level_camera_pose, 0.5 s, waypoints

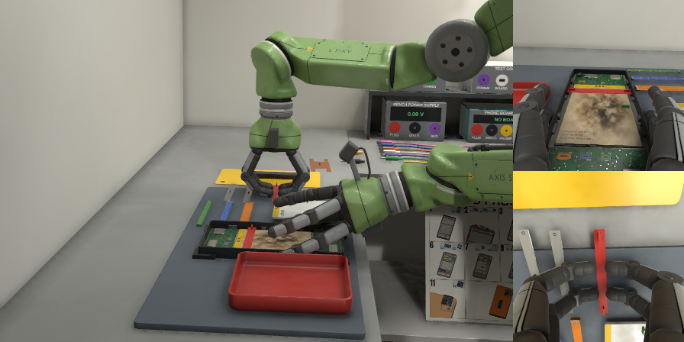R 37 376 1346, -1 100 1, 100 1 -8, 9, tips 19 -10 128, 18 15 128, -18 16 128, -18 -7 128. L 45 340 1061, -94 34 7, 7 0 100, 126, tips 18 74 147, 18 -74 147, -18 -75 146, -18 77 145. Base. Camera 379, 0 24 97, 100 -1 0
R509594586499600501600501492009t500500500i500500500m500500500r500500500 L511585515406534507507500600126t500500500i500500500m500500500r500500500 B500500500

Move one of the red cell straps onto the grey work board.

R509592586500600500600500492041t499483503i500515504m500515504r500479503 L511586515406534507507500600126m500501500r500495502
